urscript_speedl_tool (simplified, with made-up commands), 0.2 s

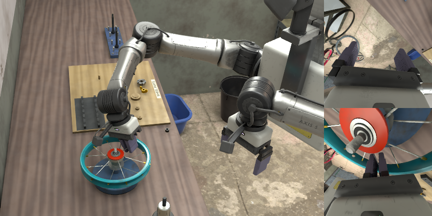R -60 896 999, 31 94 -10, -80 32 51, 8. L 230 690 749, 0 100 0, -64 0 77, 94. Base. Camera 1830, 3 60 80, 100 -5 0

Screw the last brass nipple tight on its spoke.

right: speedl(in_tool([0.001, -0.004, 0.004, -2.03, -0.01, 0.69]), a=5)
right: rq_move(230)
left: speedl(in_tool([0.000, 0.000, 0.000, 0.00, 0.00, 0.00]), a=5)
left: rq_move(0)
set_base([0.000, 0.000, 0.00])
